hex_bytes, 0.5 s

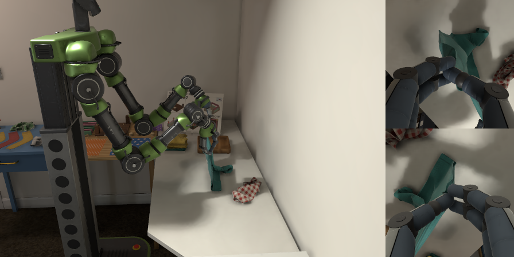R 80 696 1393, 10 99 1, -80 9 -60, 0, tips 0 -4 141, 12 6 145, -12 5 144. L 61 635 1632, 10 100 1, 88 -8 -47, 0, tips 0 0 140, 12 -1 143, -12 -2 143. Base. Camera 914, 0 38 92, 100 0 0

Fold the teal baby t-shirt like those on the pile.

70B9AB9A17AE7CC7BCFFF8008008008008008008008008006A95F7A0784E7C281BFFF800800800800800800800800800800800800
